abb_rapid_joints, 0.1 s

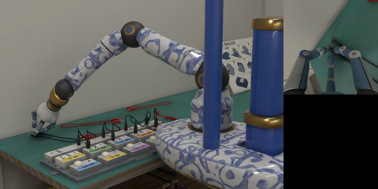R joints -9 63 32 81 -104 31 -85, 702 299 34, 66 13 -74, -73 -14 -67, 23, tips 0 -19 146, 17 10 147, -17 9 146. Torso joints 490. Base. Camera -845 1162 599, 71 -66 -24, -68 -73 -2
MoveAbsJ [-9.1,62.7,32.3,80.9,-103.9,30.5,-84.5], vmax, fine, tool0;
g_MoveTo 22.5;
Set_thumb [0.0,-19.2,146.5];
Set_index [16.5,9.8,146.8];
Set_middle [-17.0,9.4,146.5];
Set_torso [490.0];
Set_base [0.0,0.0,0.0];

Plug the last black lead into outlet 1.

MoveAbsJ [-9.7,65.3,31.5,78.1,-104.9,29.3,-84.8], vmax, fine, tool0;
g_MoveTo 22.4;
Set_thumb [0.0,-18.7,146.6];
Set_index [16.8,9.5,146.7];
Set_middle [-16.8,9.1,146.5];
Set_base [-0.1,-0.2,0.0];
